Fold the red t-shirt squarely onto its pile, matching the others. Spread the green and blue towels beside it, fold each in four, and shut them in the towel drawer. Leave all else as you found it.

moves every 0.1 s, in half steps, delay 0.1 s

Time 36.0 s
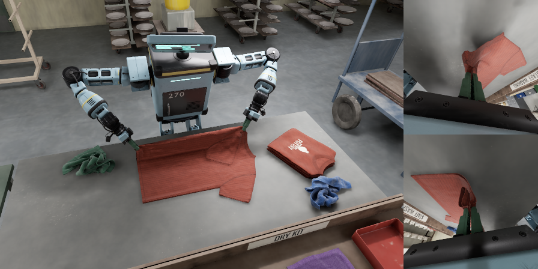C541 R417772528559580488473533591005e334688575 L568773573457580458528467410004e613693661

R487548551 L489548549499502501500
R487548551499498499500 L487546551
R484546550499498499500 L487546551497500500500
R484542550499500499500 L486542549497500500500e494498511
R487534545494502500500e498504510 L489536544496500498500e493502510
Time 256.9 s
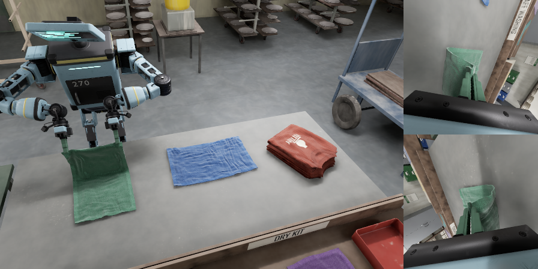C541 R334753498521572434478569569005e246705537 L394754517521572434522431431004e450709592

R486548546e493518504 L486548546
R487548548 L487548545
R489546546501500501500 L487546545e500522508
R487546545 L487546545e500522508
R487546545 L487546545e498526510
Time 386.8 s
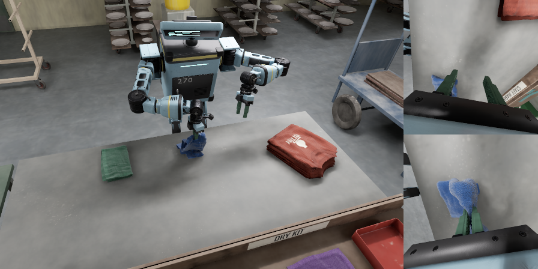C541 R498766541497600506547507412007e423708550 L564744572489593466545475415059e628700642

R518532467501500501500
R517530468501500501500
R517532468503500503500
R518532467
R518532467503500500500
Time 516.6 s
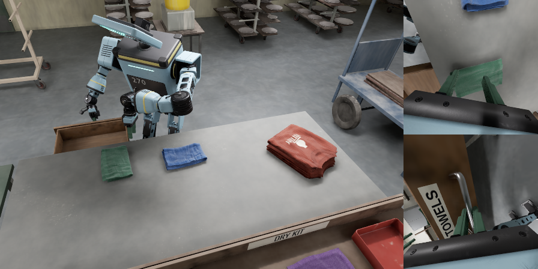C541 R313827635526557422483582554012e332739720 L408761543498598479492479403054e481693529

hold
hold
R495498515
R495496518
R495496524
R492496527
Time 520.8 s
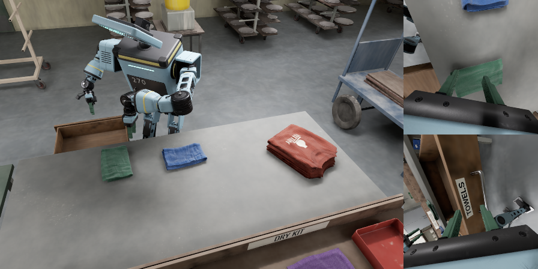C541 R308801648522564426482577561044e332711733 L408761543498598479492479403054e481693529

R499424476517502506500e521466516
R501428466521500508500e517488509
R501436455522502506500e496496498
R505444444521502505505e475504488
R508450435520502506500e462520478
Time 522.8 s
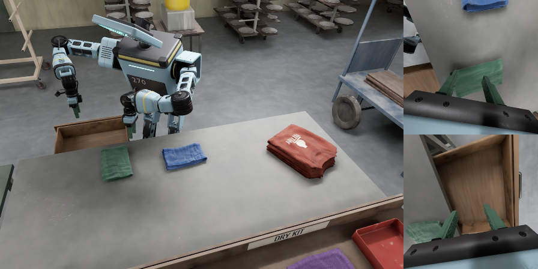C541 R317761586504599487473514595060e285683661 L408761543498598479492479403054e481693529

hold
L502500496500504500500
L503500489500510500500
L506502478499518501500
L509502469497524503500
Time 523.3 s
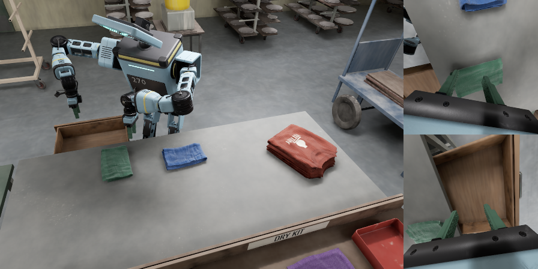C541 R317761586504599487473514595060e285683661 L408761541497598479486479403054e483693529

L512502464497530503500
L514502457497536500500
L514502457496538501500
L513502455497538503500
L514502457497538503500
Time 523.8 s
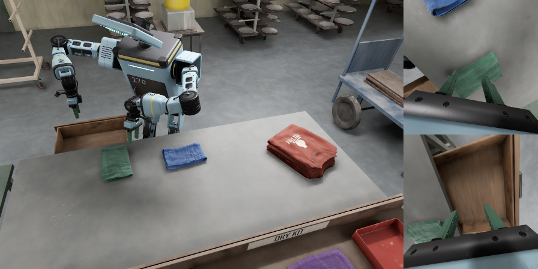C541 R317761586504599487473514595060e285683661 L412761531488597479457476413054e494693529

L514502457497538503500
L514502457497538503500
L514502457497538503500
L514504457496538501500e527496505
L514504457496538501500
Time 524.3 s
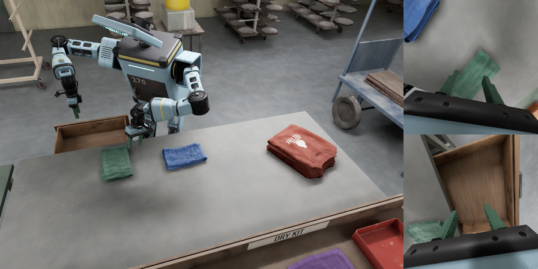C541 R317761586504599487473514595060e285684661 L415762518479596483430473434054e504694531

L514502459499536501500
L514500459499536501500
L514502462497534503500
L511502468497530503500
L508502476497520500500
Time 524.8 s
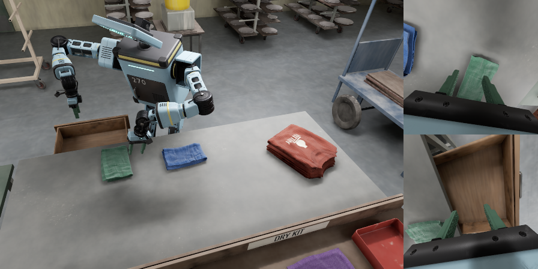C541 R317761586504599487473514595060e285684661 L419763507472595488413470461054e508695532

L505500487497512500500
L502500496500506500500
hold
hold
hold
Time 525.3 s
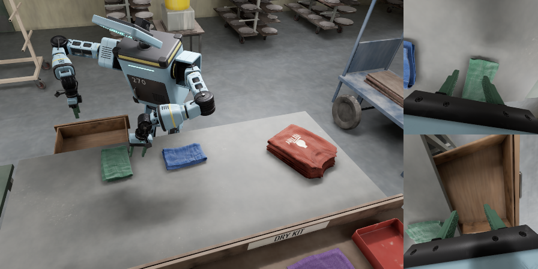C541 R317761586504599487473514595060e285684661 L420763505471595490410470469054e509695532

Re502492496
R500500500499500499500
R503498500497502494500
R504498502496504490500
R504496499495504489500e499500517
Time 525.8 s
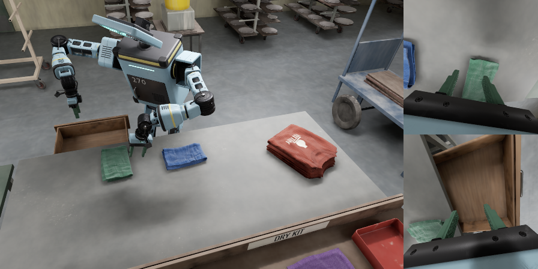C541 R318760586508599485475517595060e285684663 L420763505471595490410470469054e509695532

R507494499492506486500
R510492496491506481500e501508527
R511490495488508478500e501508530
R512488492485510475500e502512534
R514486489482510473500e502522537
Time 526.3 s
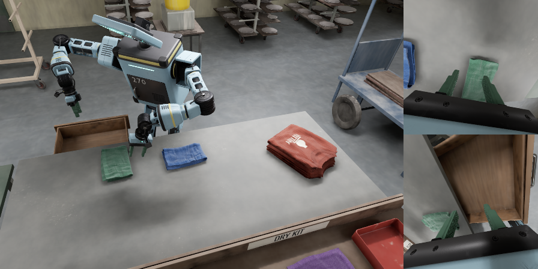C541 R320758585524593474486530594060e286686671 L420763505471595490410470469054e509695532

R515478483480512470500e503528541
R515474478477514470500e503530538
R514470471473516468500e506534538
R511464465470518465500e509540538
R507458463467520462500e510548537
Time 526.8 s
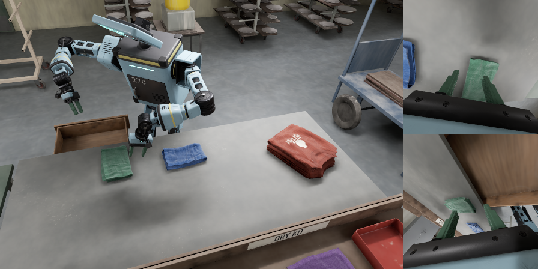C541 R324749577546570446515554583060e287694681 L420763505471595490410469469054e509695532

R503452459463522461500e514554536
R499448455462524462500e515560527
R493444452462528459500e516568523
R487442449460530458500e518574513
R479448448463530458500e518578502
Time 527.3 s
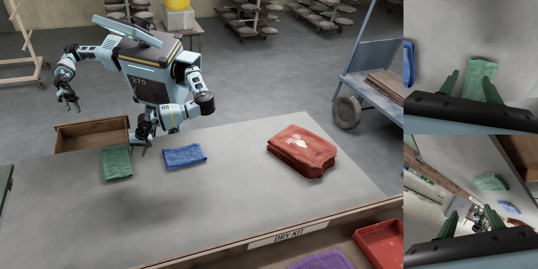C541 R322735566547531418552566555060e291711688 L420763505471595490410469469054e509695532

R475450447465532456500e520582492
R473452445467534457500e522582482
R475462447473534457500e523582472
R479474443479530454500e524582458
R489484439486528456500
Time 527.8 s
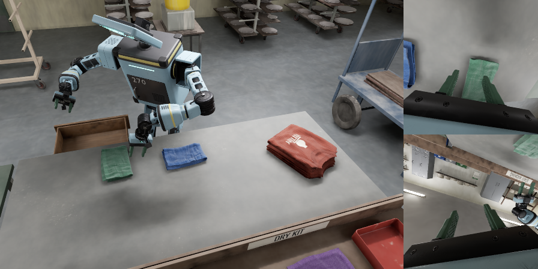C541 R315724551524491403587546517060e297733681 L420763505471595490410470469054e509695532

R505492432491524456500
R522502427498518458500e531566422
R543510424507512461500e531556413
R566514421514504462500e530544406
R590518421521496464500e529530399
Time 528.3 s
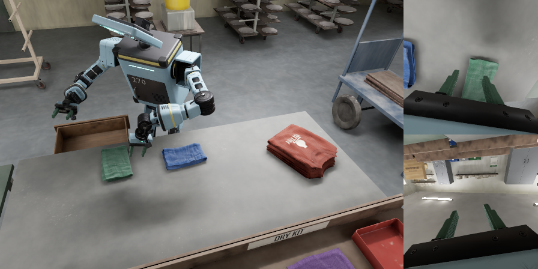C541 R326726528505490401600505504060e305750659 L420763505471595490410470469054e509695532

R604518427525490468500e524514397
R615522436532486470500e520500399
R620528447538482473500e516486403
R626528461542480477500e513474408
R627534477546478482500e513466411
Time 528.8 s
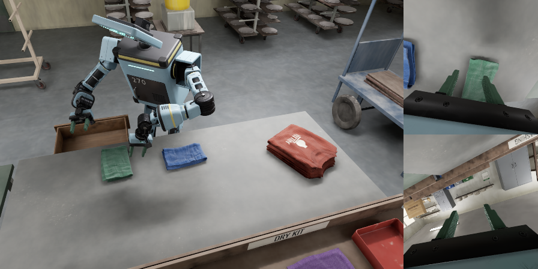C541 R356732514519517403596478515060e311750631 L420763505471595490410470469054e509695532

R625536493547478489500e514460416
R619536506547478497500e514454418
R611536519545478504500e515448423
R598538531545478510500e516446427
R586536542545478516500e518442431
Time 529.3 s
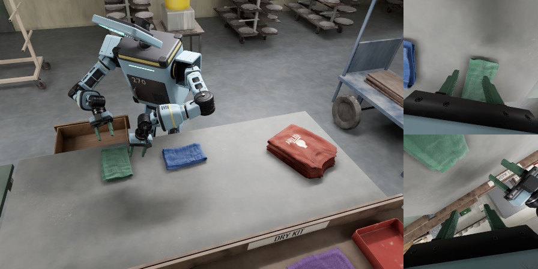C541 R387743517536555425593469522060e315737610 L420763505471595490410470469054e509695532

R571536549543482520500e520440437
R554534551540484525500e522440444
R538532555539486527500e523440451
R522528556535488528500e523442457
R510524554532490531500e521442461
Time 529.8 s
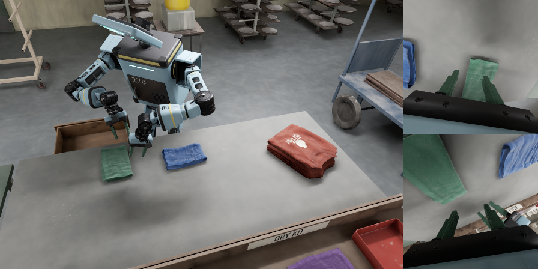C541 R400752531528585456595482526060e321721595 L420763505471595490410469469054e509695532

R501520551530492532500e522446465
R491514546526492531500e522448471
R485510542525494529500e519450477
R480506538522496529500e519456479
R479502533518498527500e519458482
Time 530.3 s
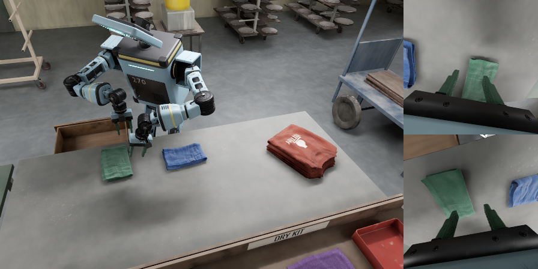C541 R397755544503598480595503530060e326707588 L420763505471595490410470469054e509695532

R479500530515498525500e516464485
R479498525514500520500e513468488
R481498521512500519500e513474490
R484494515509500516500e512478492
R488496511507500513500e509482495
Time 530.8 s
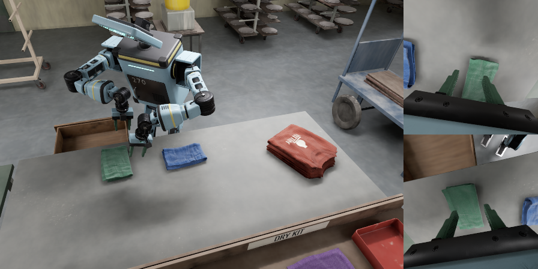C541 R392755550484598491593518531060e330699585 L420763505471595490410469469054e509695532

R491498508504500507500e506490497 L500502500
R496498504501500504500
R497500503501500501500
hold
hold
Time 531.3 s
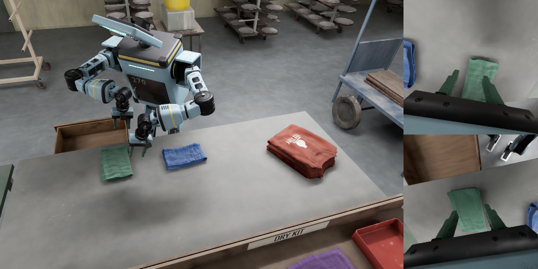C541 R391754551480598493592521532060e331698584 L420763505471595490410470469054e509695532

R500502500
R500504500 L497502500
R499510499 L494504500
R500516497499500501500 L487510501
R500524497498500504500 L483516502499500501500
R500534497498500504500 L477522502
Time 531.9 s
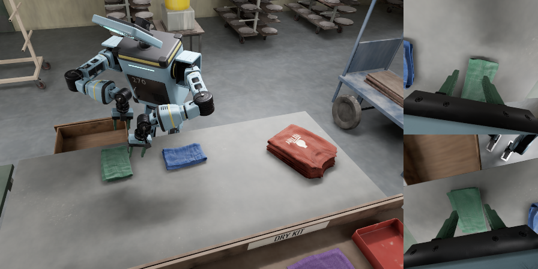C541 R391758551479597493592522532060e331700584 L417765505471595490410469469054e506696531

R500544497497500506503 L474528502500500503503
R497548497497500506500 L472534502
R497552497498500507500 L473538501499500501503
R497552497498500507500 L474540502e470516495
R497554497497500506500 L476542501e472516496
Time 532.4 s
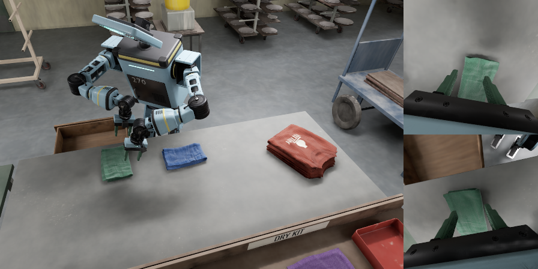C541 R390770550474596491591528531063e335706583 L411773505469595489411468469059e499701530

R497554497497500506500 L480544499500500503500e477522499
R496554498498500507500 L483546499500502503503
R494552497497500506500 L487546498
R496554498498500504500e513522499 L489548500499500501500
R496550498 L490546498
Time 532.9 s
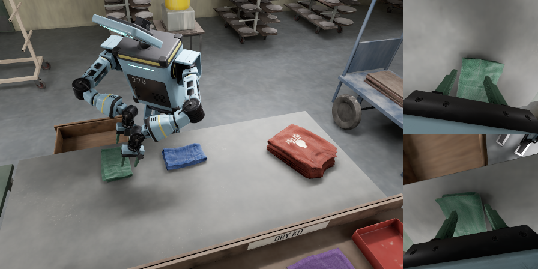C541 R389786549468594489589534530063e338713583 L406787505468594489411466470062e493708530

R496544498499500501500 L494542497
R496536498 L497536497
R497528500 L497530500
R497518500 L497520500
R499510499 L500510500
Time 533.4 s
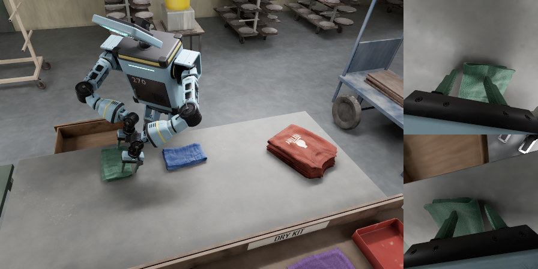C541 R388795549467594489589534530063e339718584 L404796505468594489411466470062e491714531

hold
R500504500
hold
hold
R500504500500500500497 L501504499500500500497
hold
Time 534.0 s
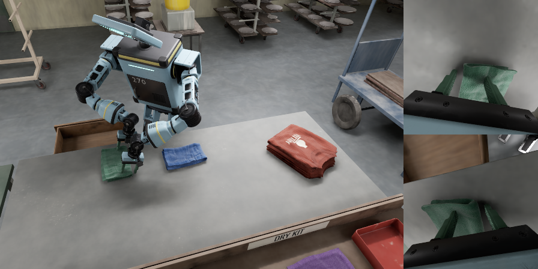C541 R388795549468594489589534530062e339718584 L405796505468594489411466470058e490714531

R500504500500500500492 L499504499500500500495
hold
R497506500
hold
R499502499
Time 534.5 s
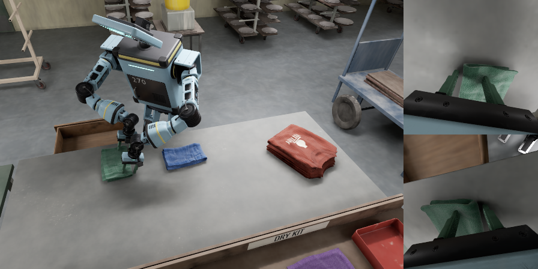C541 R388796549468594489589534530054e339718584 L405797505468594489411466470054e490714531

hold
R499502499499500501494 L499504499500500500494
hold
R499502499
L499502499
R497502500500500503495 L496502498498500504495
